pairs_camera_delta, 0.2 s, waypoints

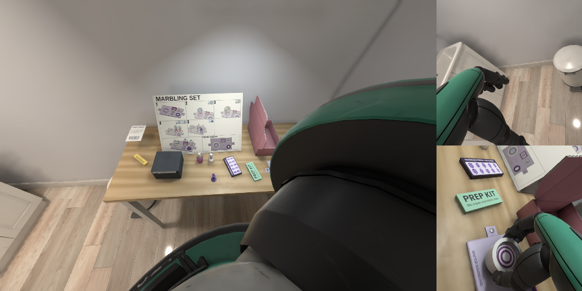R 302 106 701, -5 62 78, -77 -52 37, 44, tips 16 14 125, 25 72 126, 7 73 125, -10 43 56, -22 42 51. L -615 233 222, -2 64 77, 63 61 -48, 96, tips 15 12 123, 21 -106 124, 4 -106 125, -13 -107 122, -28 -104 102. Base. Head -39 49. Camera 639, 3 -64 -77

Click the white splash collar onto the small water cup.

R: position x=+1 y=+5 z=+5 grip=-15 thumb thumb_x=+3 thumb_y=+37 thumb_z=-10 index index_x=-3 index_y=-20 index_z=-5 middle middle_x=-1 middle_y=-19 middle_z=-7 ring ring_x=+0 ring_y=-1 ring_z=+0 little little_x=+0 little_y=+0 little_z=+0 | L: position x=+0 y=+0 z=+0 | base forward=+0 left=+0 turn_left=+0.0
